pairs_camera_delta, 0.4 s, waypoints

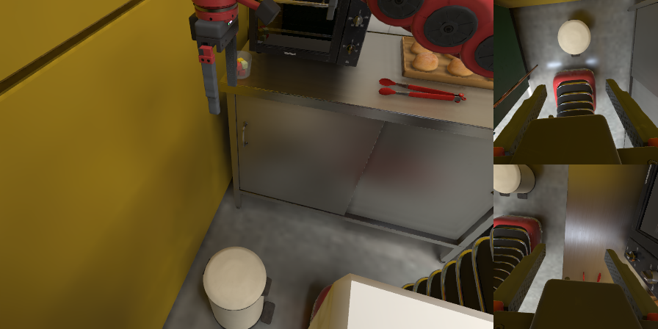R 247 -449 843, 1 67 74, 31 -71 64, 80. L -42 -132 536, 1 67 74, 31 -71 64, 80. Camera 1509, -1 -67 -74

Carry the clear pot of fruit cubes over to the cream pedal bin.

R: position x=+2 y=+65 z=+72 | L: position x=+1 y=+64 z=+71
